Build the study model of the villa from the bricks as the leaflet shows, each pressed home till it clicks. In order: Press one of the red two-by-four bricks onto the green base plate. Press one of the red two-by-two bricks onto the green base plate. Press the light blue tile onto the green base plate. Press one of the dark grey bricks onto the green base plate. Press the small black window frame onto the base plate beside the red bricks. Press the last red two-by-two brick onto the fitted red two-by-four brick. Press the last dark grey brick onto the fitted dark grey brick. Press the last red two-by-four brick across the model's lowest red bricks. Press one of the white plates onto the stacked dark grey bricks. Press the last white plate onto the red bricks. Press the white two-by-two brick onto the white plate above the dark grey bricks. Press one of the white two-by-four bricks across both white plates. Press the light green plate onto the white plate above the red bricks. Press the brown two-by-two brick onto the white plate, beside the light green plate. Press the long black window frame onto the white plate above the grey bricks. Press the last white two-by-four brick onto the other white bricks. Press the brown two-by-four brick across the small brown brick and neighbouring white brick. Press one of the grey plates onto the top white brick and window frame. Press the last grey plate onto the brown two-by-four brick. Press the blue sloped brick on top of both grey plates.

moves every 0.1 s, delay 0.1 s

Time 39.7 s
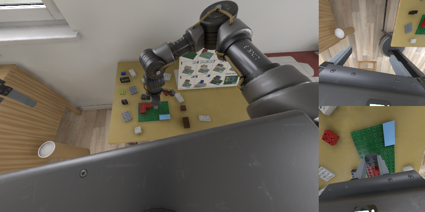C562 R496644326500600500510500400030e547548347 L386579293500600500599500489110e355504240

hold
R500500500
R500503500
R500509500501500499500
R500514501
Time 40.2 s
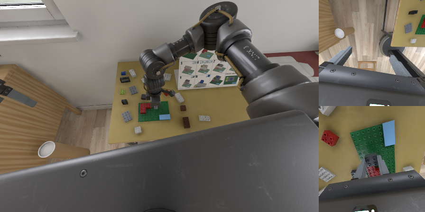C562 R496645327500600500509500400030e546550347 L386579293500600500599500489110e355504240

R500516500
R500513500
R500509500e497505499
R500506500e499500500
R500504500e500501500
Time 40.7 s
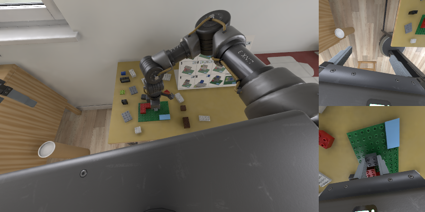C562 R496651327501600500509500400030e545553346 L386579293500600500599500489110e355504240

R501503500
hold
hold
hold
R502501499500499500500
hold
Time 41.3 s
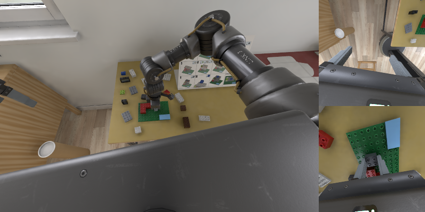C562 R496651327501600501509501400030e545554347 L386579293500600500599500489110e356504240

hold
R500500500
R500501500
R500502500
R500504500
R500506500
R500507500
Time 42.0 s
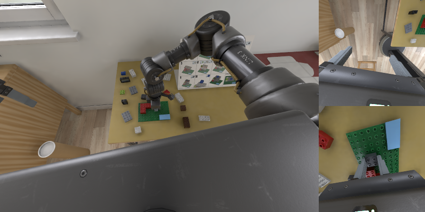C562 R496652327501600501509501400030e545554347 L386579293500600500599500489110e355504240

R500509500
hold
hold
hold
R500504500
R501501500499500500511
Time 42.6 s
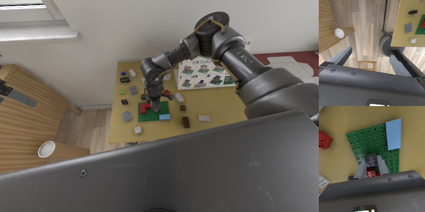C562 R496652327501600501510501400030e545555347 L386579293500600500599500489110e355504240

R501500500
hold
hold
hold
hold
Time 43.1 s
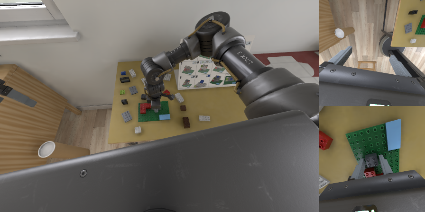C562 R497652327501600500510500400041e546555347 L386579293500600500599500489110e355504240

hold
R500488500
R500477500501500501500
R499470500501504501500
R500470499500508500490
R500475500500509500500
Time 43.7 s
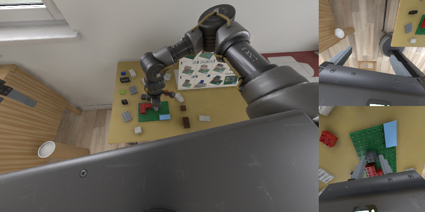C562 R496643327500600501506501400041e547547347 L386579293500600500599500489110e355504240

R500483500500506500500
R501492500
R500497500500501500500
R500500500
hold
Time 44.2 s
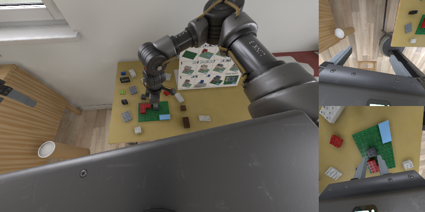C562 R497637327500600501498501400031e548544347 L386579293500600500599500489110e356504240

hold
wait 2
B501500504
B502500517
B505500535
R498500499 L498500499 B507500551
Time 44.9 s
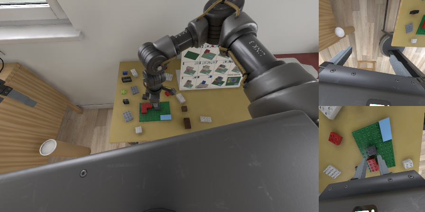C562 R496637327500600501498501400031e547544347 L385578293500600500599500489110e355504240

L497501498 B509500561
R498500500 B509501564
B509501561
B507500551
B505500536
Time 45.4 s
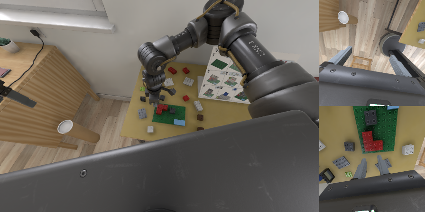C562 R496637327500600501498501400031e548544347 L385579293501600500599499489110e356504240

L502499500 B502500518
R502500500 L502499501
Re500497500
L502499501
hold
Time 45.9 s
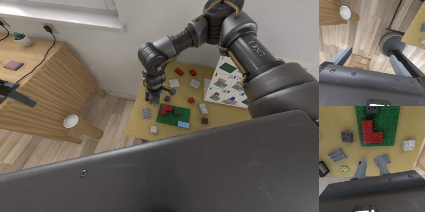C562 R496637327500600501498501400031e547543347 L385579293500600500599500489110e355504240

hold
hold
hold
R494496507500502500500
R487493515499504500500
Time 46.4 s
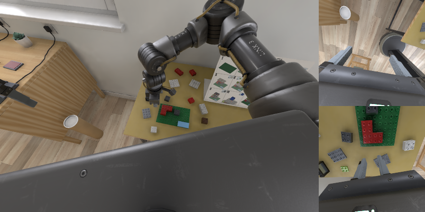C562 R495637328500600501497501400031e547543347 L386579293500600500599500489110e355504240

R481492524499505500500e489485497
R479495530500506500500e486483496
R480500529500507500500e485492496
R484507523500506500500
R491511514500505500500
